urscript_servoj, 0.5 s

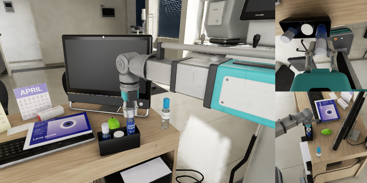R joints -20 72 72 0 -90 26, 637 211 152, 0 1 -100, -11 -99 -1, 24. Torso joints 597. Camera 134 418 465, 84 -40 -38, -43 -90 -1
servoj([-0.3434, 0.072, 0.072, 0.0049, -1.5678, 0.4571])
rq_move(167)
set_torso([0.597])

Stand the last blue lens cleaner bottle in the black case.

rq_move(207)
set_torso([0.547])
